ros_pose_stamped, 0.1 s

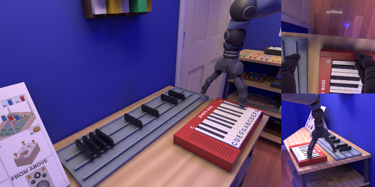R 730 -416 63, 1 1 -100, -100 -7 -1, 152, tips 0 -89 177, 15 87 178, -15 89 178. Base. Camera 442 356 438, 66 -61 -43, -69 -72 -3
pose: {position: {x: 0.7300, y: -0.4157, z: 0.0627}, orientation: {x: -0.731, y: 0.682, z: -0.002, w: 0.007}}
gripper: {position: 0.1523}
thumb: {thumb_x: 0.0000, thumb_y: -0.0893, thumb_z: 0.1772}
index: {index_x: 0.0152, index_y: 0.0868, index_z: 0.1784}
middle: {middle_x: -0.0152, middle_y: 0.0892, middle_z: 0.1777}
base: {forward: 0.0000, left: 0.0000, turn_left: 0.000}

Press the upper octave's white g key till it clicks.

pose: {position: {x: 0.7303, y: -0.4155, z: 0.0560}, orientation: {x: -0.731, y: 0.682, z: -0.011, w: 0.016}}
thumb: {thumb_x: 0.0000, thumb_y: -0.0891, thumb_z: 0.1772}
index: {index_x: 0.0152, index_y: 0.0873, index_z: 0.1783}
middle: {middle_x: -0.0152, middle_y: 0.0873, middle_z: 0.1786}
